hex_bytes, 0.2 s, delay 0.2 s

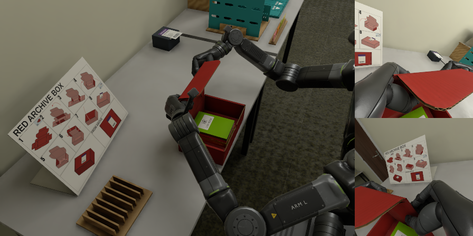R 64 682 927, -17 47 -87, -98 0 19, 2, tips 16 29 123, 20 46 124, 3 44 124, -12 48 120, -27 49 109. L 15 681 792, 50 47 73, 81 4 -58, 7, tips 15 -36 123, 21 -59 125, 4 -57 124, -13 -58 120, -27 -64 109. Base. Camera 1647, -2 69 72, 100 3 0

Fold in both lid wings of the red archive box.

7DA8137BA7C3802822FFF8008008008008008008008008008008008008008008008167AB8337DD7F7817FFF800800800800800800800800800800800800800800800800800800
